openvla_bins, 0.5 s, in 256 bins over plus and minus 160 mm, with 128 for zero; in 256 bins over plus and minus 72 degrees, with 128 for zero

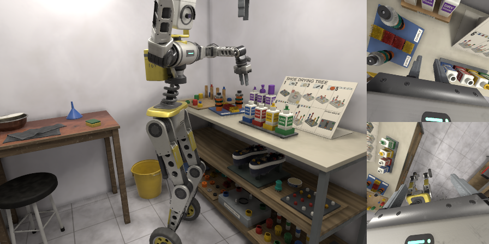R 223 -395 860, 4 95 30, -37 29 -88, 110. L 400 -253 1522, 25 88 40, 51 23 -83, 30. Base. Camera 1231, -4 -95 -30

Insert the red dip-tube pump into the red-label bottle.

128 128 128 128 128 128 255 103 105 218 130 117 121 70 128 128 128
